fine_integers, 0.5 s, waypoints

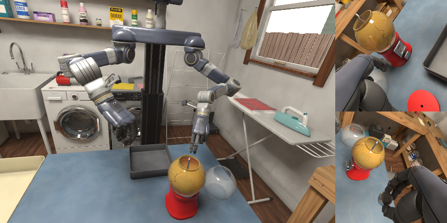R 644 -219 1134, 0 0 -100, 60 80 0, 18, tips 14 31 124, 24 67 125, 6 61 125, -10 43 56, -22 42 51. L 505 113 983, 0 0 -100, -88 47 0, 96, tips 15 12 123, 24 -106 124, 6 -106 125, -10 -40 66, -21 -39 59. Base. Camera 1120 -219 1468, -87 25 -43, 24 97 9
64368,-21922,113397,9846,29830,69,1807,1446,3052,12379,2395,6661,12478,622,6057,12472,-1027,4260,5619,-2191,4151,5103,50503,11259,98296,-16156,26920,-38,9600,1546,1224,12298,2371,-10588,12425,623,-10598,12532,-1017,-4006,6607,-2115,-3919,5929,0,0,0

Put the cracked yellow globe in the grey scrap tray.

64385,-21947,113402,9847,29832,67,330,1763,4746,11817,2184,5447,12154,632,5726,12340,-1061,4210,5578,-2131,4083,5121,56461,7807,107976,-16157,26937,-48,9600,1536,1244,12330,2366,-10658,12415,616,-10693,12528,-1029,-4027,6558,-2092,-3946,5884,-1,-2,-3
